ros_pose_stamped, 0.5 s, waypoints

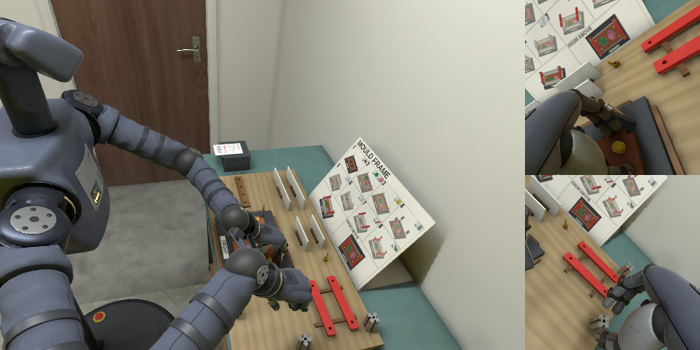R 518 -305 184, 1 0 -100, 98 19 1, 24, tips 15 27 124, 24 66 125, 6 67 125, -10 40 66, -21 40 59. L 555 -89 54, 4 2 -100, -98 -17 -4, 43, tips 15 -14 124, 23 -72 126, 6 -73 125, -10 -42 61, -21 -39 55. Base. Camera 328 -667 847, 23 75 -62, 97 -24 7
right_pose: {position: {x: 0.5175, y: -0.3055, z: 0.1844}, orientation: {x: 0.635, y: 0.772, z: 0.002, w: 0.002}}
right_gripper: {position: 0.0241}
right_thumb: {thumb_x: 0.0153, thumb_y: 0.0274, thumb_z: 0.1243}
right_index: {index_x: 0.0240, index_y: 0.0665, index_z: 0.1251}
right_middle: {middle_x: 0.0065, middle_y: 0.0666, middle_z: 0.1249}
right_ring: {ring_x: -0.0098, ring_y: 0.0401, ring_z: 0.0658}
right_little: {little_x: -0.0212, little_y: 0.0395, little_z: 0.0594}
left_pose: {position: {x: 0.5549, y: -0.0889, z: 0.0545}, orientation: {x: -0.765, y: 0.644, z: -0.006, w: 0.020}}
left_gripper: {position: 0.0428}
left_thumb: {thumb_x: 0.0149, thumb_y: -0.0143, thumb_z: 0.1240}
left_index: {index_x: 0.0230, index_y: -0.0718, index_z: 0.1258}
left_middle: {middle_x: 0.0055, middle_y: -0.0726, middle_z: 0.1254}
left_ring: {ring_x: -0.0097, ring_y: -0.0415, ring_z: 0.0611}
left_little: {little_x: -0.0212, little_y: -0.0390, little_z: 0.0547}
base: {forward: 0.0000, left: 0.0000, turn_left: 0.000}

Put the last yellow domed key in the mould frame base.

right_pose: {position: {x: 0.5175, y: -0.3054, z: 0.1844}, orientation: {x: 0.635, y: 0.772, z: 0.001, w: 0.002}}
right_gripper: {position: 0.0243}
right_thumb: {thumb_x: 0.0152, thumb_y: 0.0275, thumb_z: 0.1243}
right_middle: {middle_x: 0.0065, middle_y: 0.0664, middle_z: 0.1249}
right_ring: {ring_x: -0.0099, ring_y: 0.0399, ring_z: 0.0654}
right_little: {little_x: -0.0218, little_y: 0.0395, little_z: 0.0590}
left_pose: {position: {x: 0.5549, y: -0.0886, z: 0.0772}, orientation: {x: -0.764, y: 0.645, z: -0.006, w: 0.020}}
left_gripper: {position: 0.0434}
left_thumb: {thumb_x: 0.0148, thumb_y: -0.0167, thumb_z: 0.1245}
left_index: {index_x: 0.0240, index_y: -0.0736, index_z: 0.1258}
left_middle: {middle_x: 0.0065, middle_y: -0.0733, middle_z: 0.1254}
left_ring: {ring_x: -0.0097, ring_y: -0.0415, ring_z: 0.0639}
left_little: {little_x: -0.0212, little_y: -0.0396, little_z: 0.0590}
